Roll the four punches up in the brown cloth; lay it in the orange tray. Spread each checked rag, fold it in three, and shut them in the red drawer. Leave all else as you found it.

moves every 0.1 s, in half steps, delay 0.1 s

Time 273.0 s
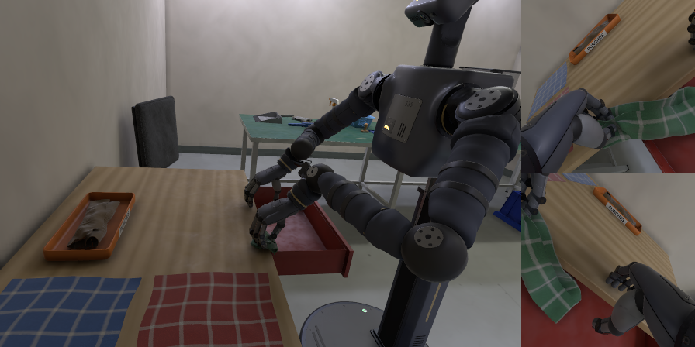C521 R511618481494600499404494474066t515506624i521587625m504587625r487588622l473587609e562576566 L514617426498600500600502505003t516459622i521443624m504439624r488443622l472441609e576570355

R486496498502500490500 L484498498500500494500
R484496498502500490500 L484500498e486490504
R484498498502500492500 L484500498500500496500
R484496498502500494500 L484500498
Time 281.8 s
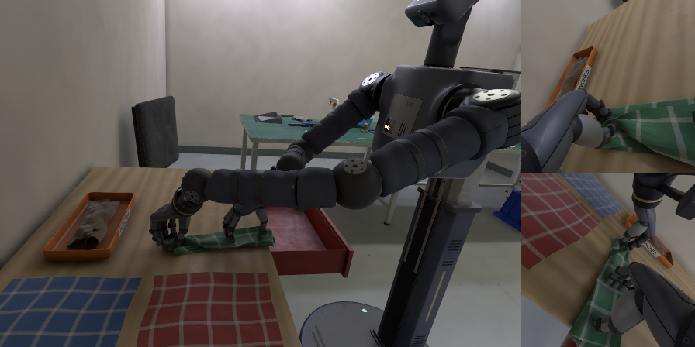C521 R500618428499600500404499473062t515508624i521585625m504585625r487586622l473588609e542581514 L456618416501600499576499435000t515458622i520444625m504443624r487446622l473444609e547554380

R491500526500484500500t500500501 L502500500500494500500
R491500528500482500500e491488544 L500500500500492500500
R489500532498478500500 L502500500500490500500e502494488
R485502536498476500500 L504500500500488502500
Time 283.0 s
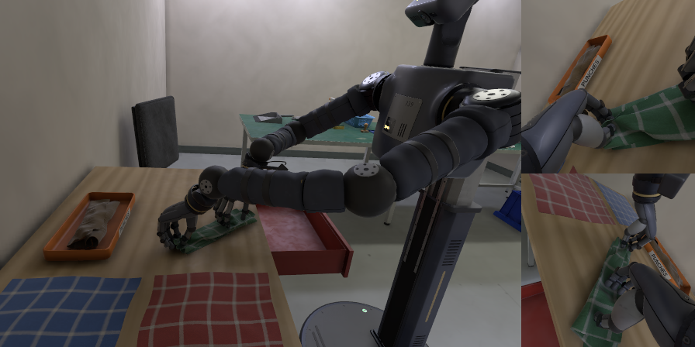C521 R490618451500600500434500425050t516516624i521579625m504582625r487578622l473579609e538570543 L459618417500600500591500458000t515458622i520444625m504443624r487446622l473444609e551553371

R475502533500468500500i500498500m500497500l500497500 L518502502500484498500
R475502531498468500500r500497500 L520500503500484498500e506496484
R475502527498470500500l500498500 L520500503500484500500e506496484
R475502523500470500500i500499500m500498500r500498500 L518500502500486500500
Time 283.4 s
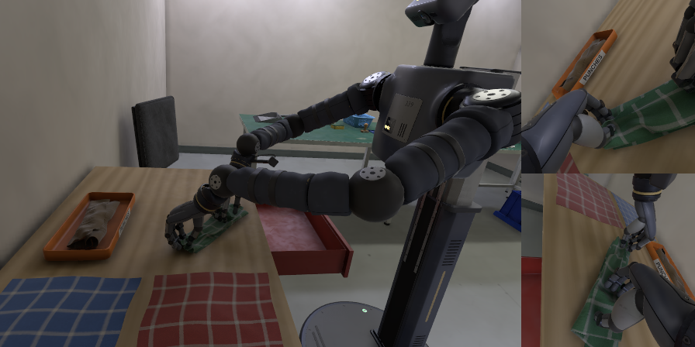C521 R485618458500600499453499412046t516516624i521577625m504578625r487573622l473575609e536564548 L463618417501600500595499469000t515458622i520444625m504443624r487446622l473444609e552553368

R478500517500472502500l500498500 L518502502500488500500
R480500511500474502500i500498500 L518502500500488500500
R482502510500474500500r500499500 L518500502500488500500
R480502509500474500500t499500500m500499500 L518500502500488500500
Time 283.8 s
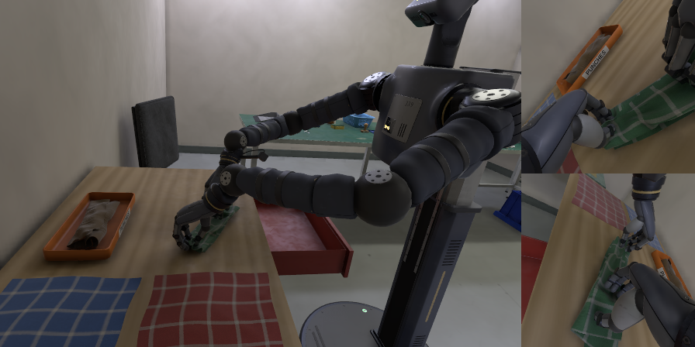C521 R481618462499600499470499404045t516516624i521576625m504577625r487571622l473573609e534562547 L467618418500600500598500478000t515458622i520444625m504443624r487446622l473444609e554554365

R480500507500474500500l500499500 L516502502500488500500
R480502507500476500500 L516502502500490498500
R482502506500478500500i500499500r500499500 L516500502500490498500
R482500506500478500500t499500500 L516500502500490500500
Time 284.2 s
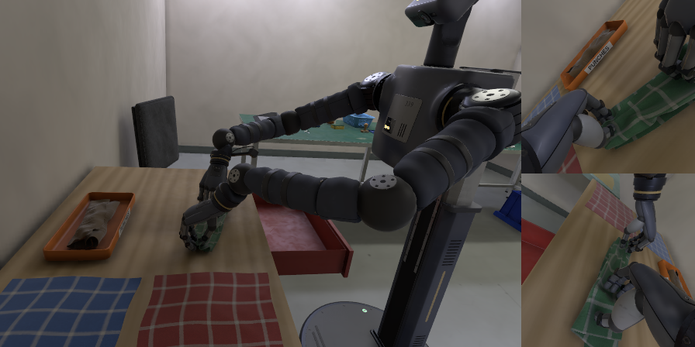C521 R476618464500600499491499400044t516517624i521575625m504576625r487570622l473572609e532561542 L471618418500600500599500488000t515458622i520444625m504443624r487446622l473444609e556555364

R482500504500478500500m500499500 L518500502500490500500
R480502503500478500500 L518500502500492500500
R482502502500480502500l499499500 L516500502500492500500
R484500500500482502500t499501500i500499500 L514500500500492500500
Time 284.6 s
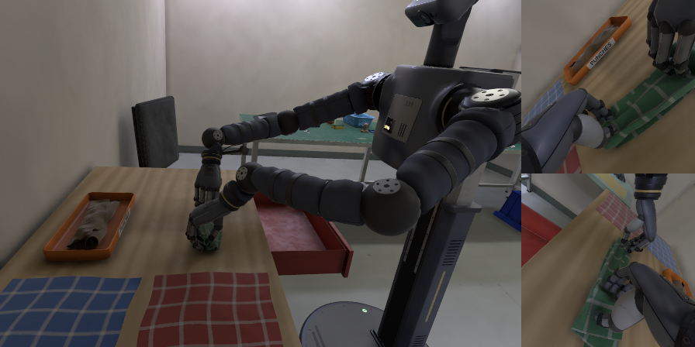C521 R472618465501600499508499400043t516517624i521575625m504575625r488569622l473572609e529560535 L475618419500600500600500495000t515458622i520444625m504443624r487446622l473444609e557556362

R490500500500490500500 L508500500
hold
Rr500499500
Rm500499500l500499500
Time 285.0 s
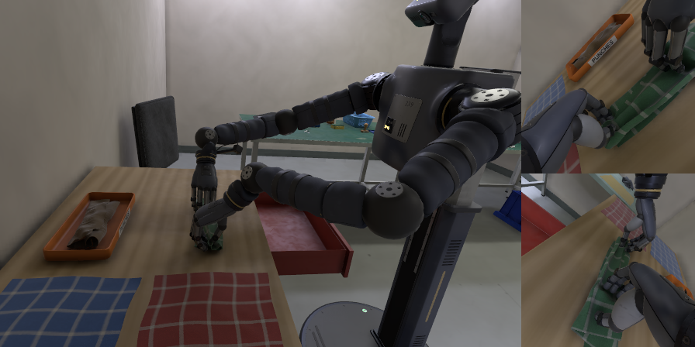C521 R470617465500600499516499401042t515518624i521574625m504575625r488569622l472571609e527558531 L477618419500600500600500499000t515458622i520444625m504443624r487446622l473444609e558557362

hold
Ri500499500 Lt501493498
R500502502 Lt501502500i500498500m500494501r500493501l499493501
Lt500518502i501485501m500486501r500482501l499485501
R498500504t500501500 Lt500527502i500482501m500481501r500477500l499481501
Rr500499500 Lt500525502i500480501m500484501r501484499l500482499
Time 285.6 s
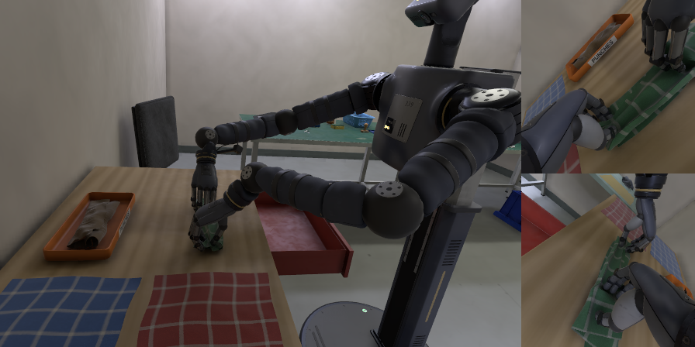C521 R470618465500600499516499401040t515518624i521573625m504574625r488569622l472571609e527559531 L477618419500600500600500499016t515466623i521437625m504434625r487435623l472434610e558557362

R498500504l500499500 L498500500t500517501i500484500m500490500r501491499l501487499
R500500504i500499500m500499500 L496498500t500510500i500488499r500495499l501493499
R500500504 Lt499506500
L498496500t499502500i500498500r500498500
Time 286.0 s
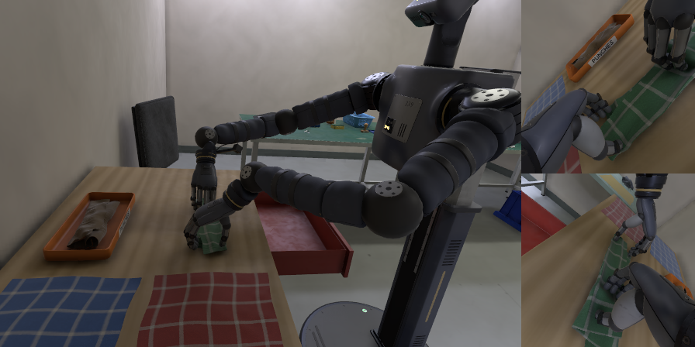C521 R470617466500600499516499401039t515519624i521573625m504574625r488568622l472570609e527558531 L477617419500600500600500499052t516487625i521419625m504421625r488422622l472419610e558557362

R500494504 L496492500t500498500i500503500
R500488504 L494486500500498500500t500496500i500501501r500503500l500503500e492486500
R500478502500504500500l500499500e498486516 L494480500t500491499i500503500m500502500r500504500l500504500
R500472502500506500500t500492500i500510500m500509500r500512500l501512500 L494474500500496500500t501487499i500505500m500503500
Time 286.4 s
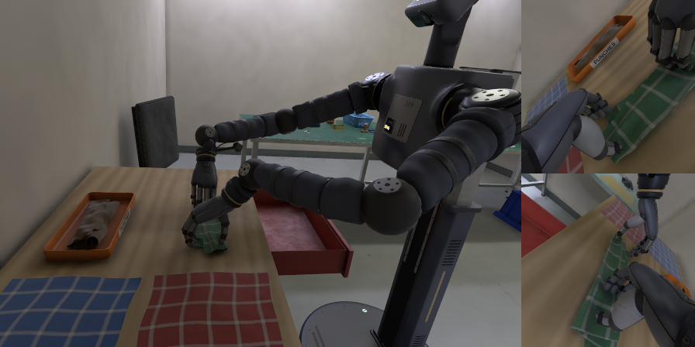C521 R469616466500600499516499401038t515519624i521572625m504573625r488568622l472570609e527558532 L476616419500600500600500499053t515487624i521418625m504420625r488420622l473419609e557555362

R500472504500508500500t500489500i500513500m500511500r500513501l500518500 L494474498t501487498i500507499m500504499r500502500l500502500
R500474504500508500500m500511500 L494476498500496500500t500505500i500501500m500499500r500497500l500497500
R500480504500510500500r500509500 L498482498l500496500
R500486504500514500500 L502488498t499510501
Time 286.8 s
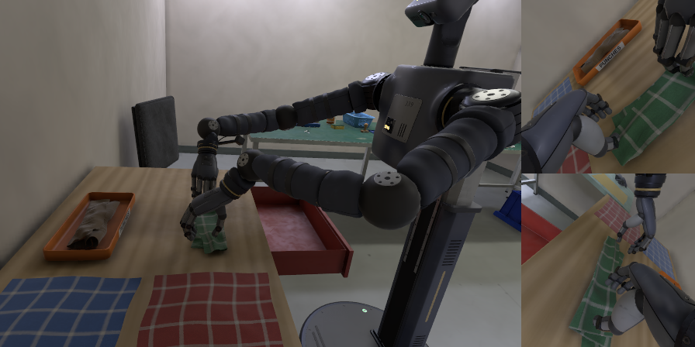C521 R469610467500600499510499400060t515509624i521584625m504584625r488580622l472587609e527555536 L474610419500600500600500502041t516479623i521422625m504423625r487422622l472420609e556553362

R502488508500520500500 L504490496
R504488508500524500500 L506490496
R506490510500530500500 L510490494500498500500
R506492512500534500500 L512492492
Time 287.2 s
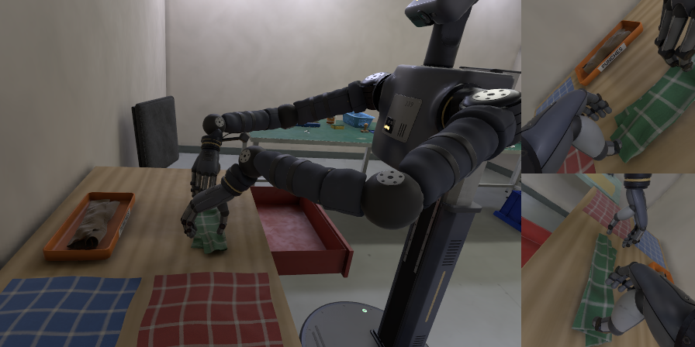C521 R470608468500600500496500400062t515508624i521585625m504585625r487585622l472587609e529555542 L475608418500600500600500502049t515485624i521421625m504421625r487421622l472418609e556552361

R506494512500536500500 L512494492
R508494512500536500500 L514494492
R508494512500538500500 L514494492
R506494510500538500500 L512494494
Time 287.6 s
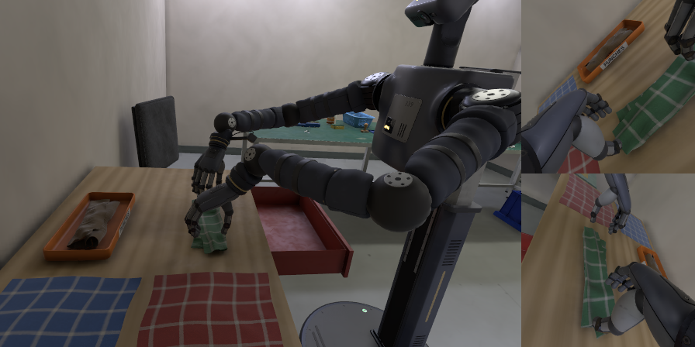C521 R471606471500600500470500405062t515508624i521585625m504585625r487585622l472587609e532555550 L478606416500600500600500503049t515485624i521421625m504421625r487421622l473418609e558551358

R506496508500536500500e509490524 L512496494
R506498508500532500500 L510498494500498500500
R504498510500532500500 L508498494
R506498508500530498500 L510498496
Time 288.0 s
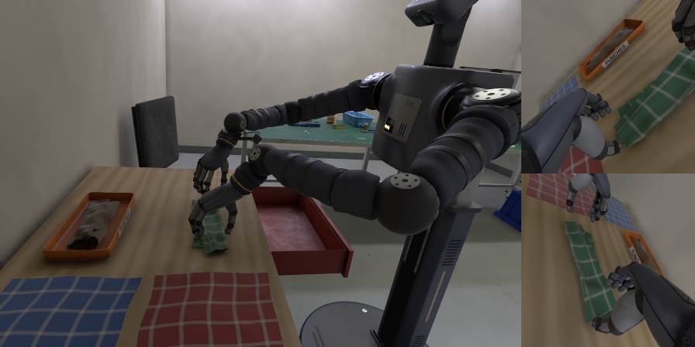C521 R472605474499600500443500418062t515508624i521585625m504585625r487585622l472587609e535554556 L480606415500600500600500504049t515485624i521421625m504421625r487421622l473418609e560551356

R506498508500530498500 L510498496
R504498506500530500500 L508498496
R504500506500530500500 L508498498
R506500506500530500500 L508498498500498500500
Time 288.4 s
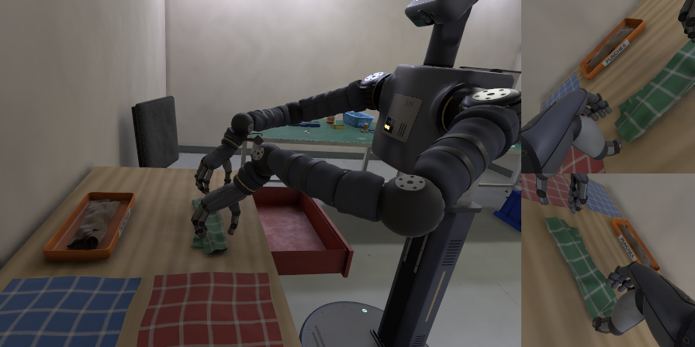C521 R473605475500600500426500433062t515508624i521585625m504585625r487585622l472587609e536555558 L482605414500600500600500504049t515485624i521421625m504421625r487421622l473418609e561551355

R506500506500530500500 L508498498
R504498506500530500500 L508498498
R504498504500530500500 L508498498
R506500504500528500500 L508500496
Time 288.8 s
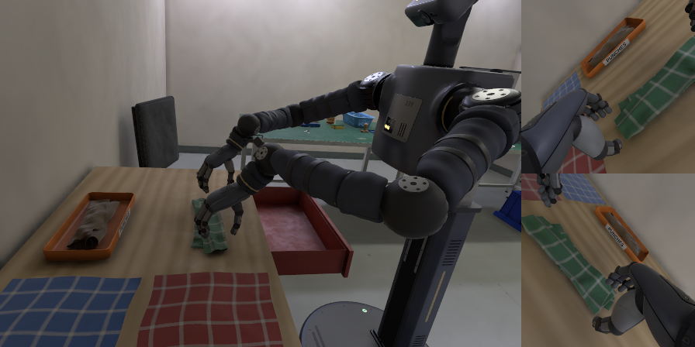C521 R474605477500600500412500452062t515508624i521585625m504585625r487585622l472587609e537557558 L484605414500600500600500505049t515485624i521421625m504421625r487421622l473418609e562551354

R506500504500528500500 L508500498
R504500504500526500500 L506500498
R502500502500516500500 L504498500
hold
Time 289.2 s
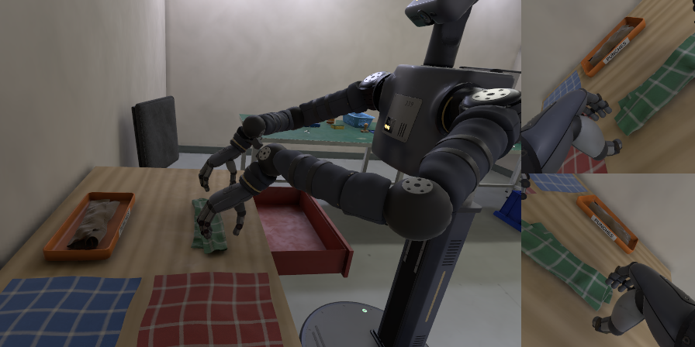C521 R475605477500600499405499470062t515508624i521585625m504585625r487585622l472587609e538559557 L485605413500600500600500505049t515485624i521421625m504421625r487421622l473418609e563551353

hold
R502500498t500502500i500499500m500499500l500499500 L502502502500498502500t500498500i500501500m500501500r500501500
R504508490t500506500i500495500m500491500r500495500l500495500 L510510516t500497500r500503500l500504500
R509518480500500502500m500490500 L519518531500496502500t500492500i500503500m500502500
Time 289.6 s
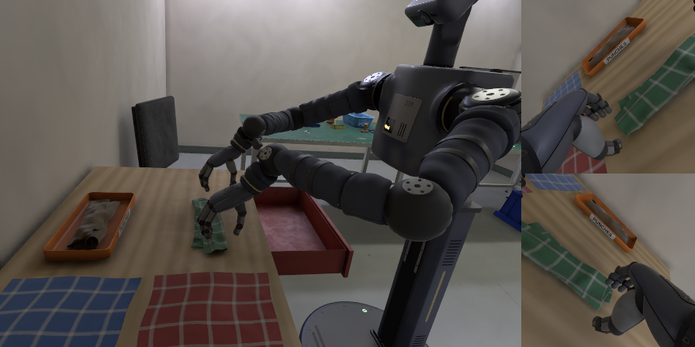C521 R475605477500600500404500471061t515509624i521584625m504585625r487585622l472587609e538559556 L486605414499600500600501506048t515485624i521421625m504421625r487421622l472418609e563551353

R509524478500500504500t500505500i500495500m500495500l500496500e498510488 L519522533500496504500t500499500i500501500m499500500
R506522482t500504500i500495500m500497500r500495500l500496500 L517522526500496504500t500494500i500504500m500502500r500501500
R502520488500500502500t500504500i500495500r500495500l500495500 L510522516t500501500i500502500m500502500
R502520494t499500500i501500500m499500500 L504520508t500496500m500501500
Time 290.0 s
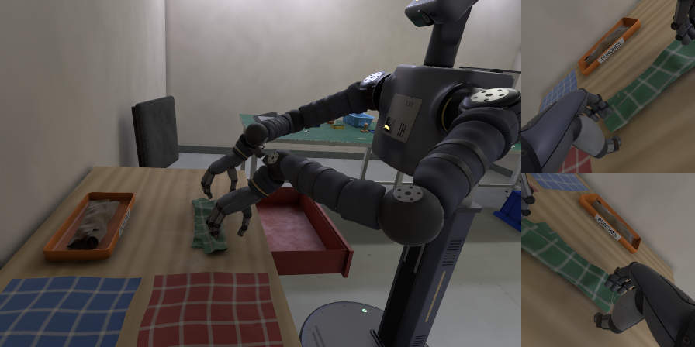C521 R477610473498600499404498471047t515515624i521578625m504577625r487579622l472580609e538561554 L490609420497600500600503509041t515480624i521424625m504423625r488424622l472422609e563556356

R502520498t500504500i500498500m500498500 L502520502t500503500m500501500
R500520500t500502500i500499500m500499500 L500518500e498502502
R500518500t500503500i500498500 L500518500t500503500
R500518500t500499500i500500501 L500518500
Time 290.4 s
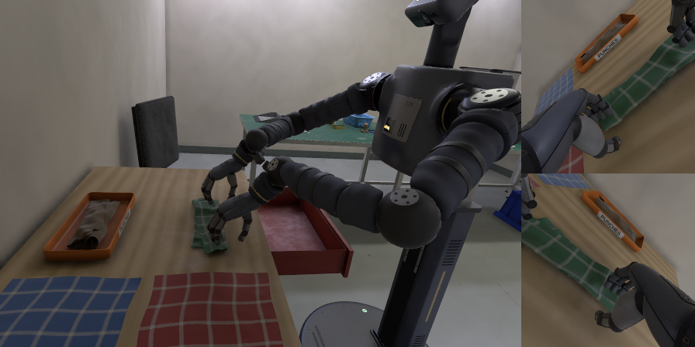C521 R477614472498600499404498471042t515518624i521576625m504575625r488576622l472578609e538564553 L490614421497600500600503509041t515481624i521425625m504424625r488424622l472422609e563557357

R500516500t499500500i500499500 L502518500
R500514500i500499500 L500514500
R500510500i500500499 L500508500
hold
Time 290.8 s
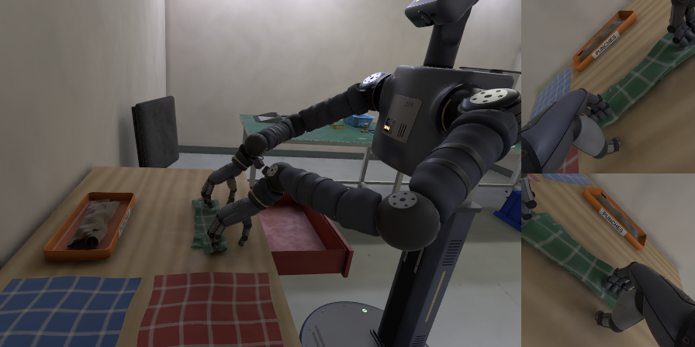C521 R477617472498600499404498471042t515518624i521575625m504575625r488576622l472578609e539565552 L490617421497600500600503509042t515482624i521425625m504424625r488424622l472422609e563559357

hold
hold
R498500500500500502500t500503500i500498500m500497500r500496500l500497500 L498500500t500497500i500503500m500503500r500503500l500502500
R496500500498500504500t500505500i500496500m500495500r500494500l500495500 L496500500500500502500t500495500i500505500m500505500r500505500l500504500
R496500498m500495500r500494500 L494500500500500504500r500505500l500504500
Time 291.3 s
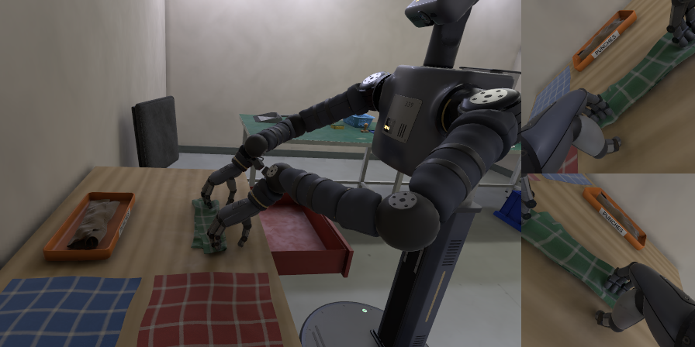C521 R476618472496600499404496471040t515519624i521575625m504574625r488574622l473576609e539565552 L490618421497600500600503509039t515481624i521426625m504426625r488425622l472423609e563559357

R494500498500500502500t500504500i500496500m500495500r500494500l500495500 L494502500500500504500t500496500i500505500m500505500r500505500l500504500
R494500498500500504500t500504500i500497500m500495500r500494500l500495500 L494502500500500504500t500496500i500505500m500505500r500505500l500504500
R494500498498500504500t500504500i500497500m500495500r500494500l500495500 L494500498500500504500m500505500r500505500l500505500
R496500498498500504500t500504500i500497500m500495500r500494499l500495500 L494500500500500504500t500496500i500505500m500505500r500505500l500505500
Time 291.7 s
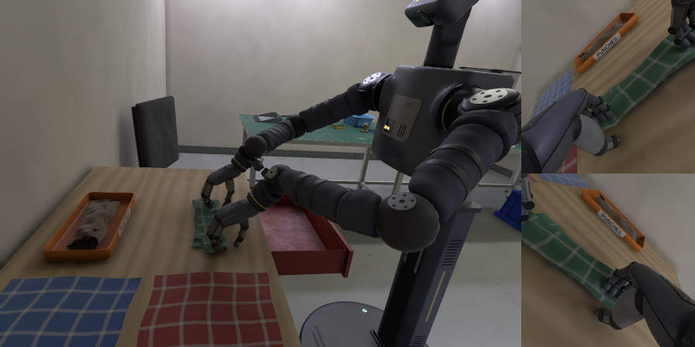C521 R475618472494600498405494471029t515524624i521570625m504567625r488566622l473570609e539566552 L488618421494600500599506509028t515475624i521433625m504432625r488432622l472428609e563560358

R496500498t500504500i500497501m500495500r500494499l500495500 L494500500t500496500i500505500m500505500r500505500l500505500
R496500498500500504500t500504500i500497501m500495500r500494500l500495500 L496500500500500504500t500496500i500505500m500505500r500505500l500506500
R494500498t500505500i500496500m500495500l500495500 L494500498t500496500i500505500m500505500r500505500l500506500
R494500498498500504500t500505500i500494500m500495500r500495500l500495500 L494500498498500504500t500496500i500505500m500505500r500505500l500506500
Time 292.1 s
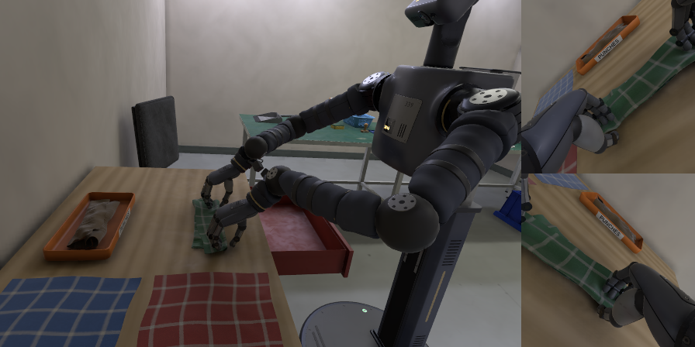C521 R474618472491600498405491471020t515529624i521566626m504561625r488559622l473564609e540566552 L487618421491600500599509509018t515471624i521438625m504438625r488438622l472435609e563560358

R494500498498500504500t500505500i500494500m500495500r500494500l500495500 L494500500498500504500t500496500i500505500m500505500r500505500l500506500
R494500500498500506500t500505500i500495500m500495500l500495500 L494500500500500506500t500496500i500505500m500505500r500505500l500506500
R494500498498500506500t500505500i500494500m500495500r500495500l500495500 L494500500500500506500t500495500i500505500m500505500r500505500l500506500
Rt500505500i500494500m500495500r500494500l500495500 L496500500500500504500t500495500i500505500m500505500r500505500l501506500
